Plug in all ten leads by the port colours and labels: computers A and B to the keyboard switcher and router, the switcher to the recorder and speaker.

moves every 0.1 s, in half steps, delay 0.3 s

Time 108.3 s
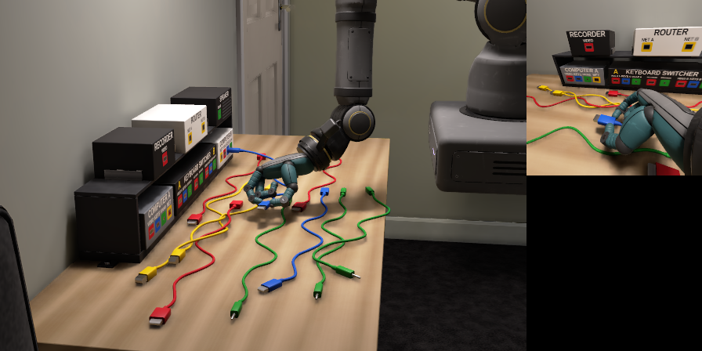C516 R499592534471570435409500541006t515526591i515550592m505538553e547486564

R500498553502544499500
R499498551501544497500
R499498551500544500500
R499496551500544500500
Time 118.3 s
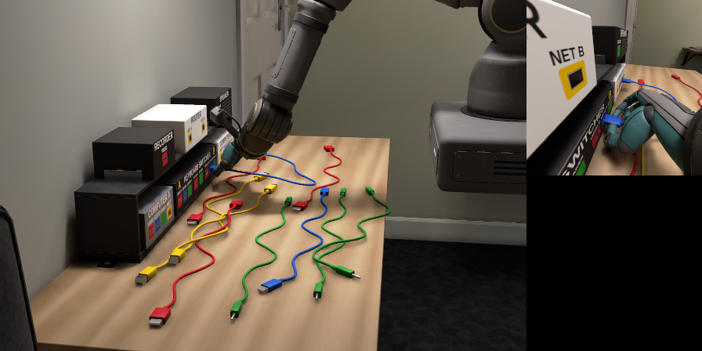C516 R476593587434573519527500596004t512528589i515551592m505538552e540493557

R494500501t501500500i500499500
Rt500499500i500501500
Rt501498500i500502500
Rt500497501i500502500
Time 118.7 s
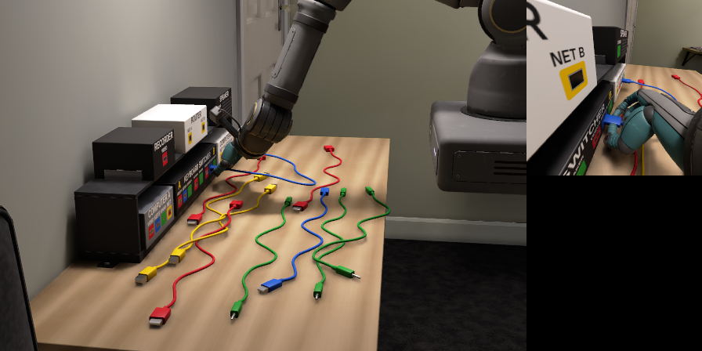C516 R476593587434573519527500596004t512528589i515552592m505538552e540493557

Rt500497501
Rt500498500i500501500
Rt500500499
hold
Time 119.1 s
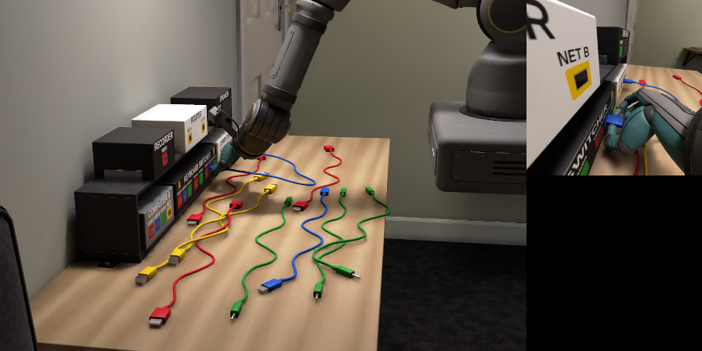C516 R475593587434573519527499596007t512527589i515554592m505538552e539493557

R500498500t500501500
R504494500
R511486500
R521472497t501500500i500501499m500499502
R529458496t502499501m500499505
R532450494
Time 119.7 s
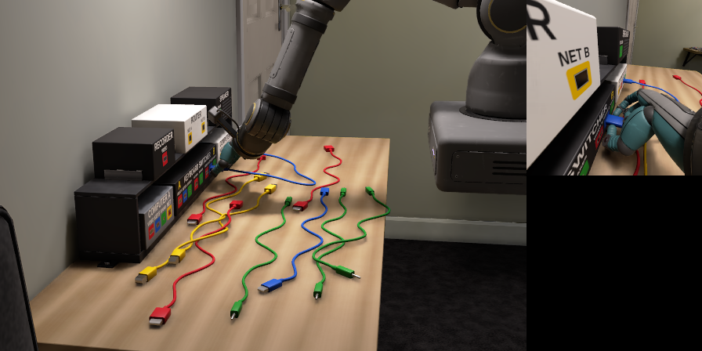C516 R476593587434573519527499596008t512526589i515555592m505538552e540493557

R532450494t502498501m500500505
R526462495i500499500m500500505
R518474496
R508488499m500500503
